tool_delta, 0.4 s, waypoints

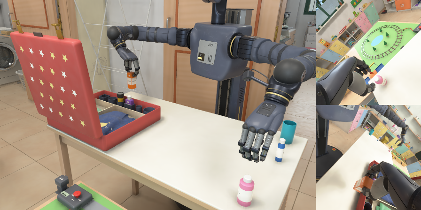R -135 360 1295, 0 100 -1, 75 -1 -66, 30, tips 15 23 124, 24 68 126, 6 69 125, -10 41 58, -22 42 52. L 246 371 577, 0 100 0, 75 0 66, 35, tips 15 -22 124, 21 -72 125, 4 -72 125, -13 -72 121, -28 -74 109. Base. Camera 533, 0 38 92, 100 0 0

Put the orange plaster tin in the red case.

R407409504501500493485t501509499i499495499m500498499r500500501l501499501 L500500499t500500500i500499500m500500500l500501500 B500500500
